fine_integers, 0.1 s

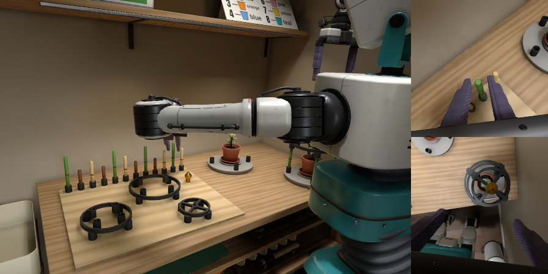R 440 -160 431, 0 0 -100, 0 -100 0, 128. L 652 384 118, 61 -20 -77, -32 -95 0, 30. Base. Camera -413 571 483, 92 -28 -28, -28 -96 5
43963,-16014,43144,31416,5,5,12800,65182,38375,11805,28152,-4625,10276,3043,0,0,0

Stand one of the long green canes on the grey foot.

43999,-16016,43134,31417,4,2,12800,65181,38375,11805,28154,-4628,10284,43,-1,2,0
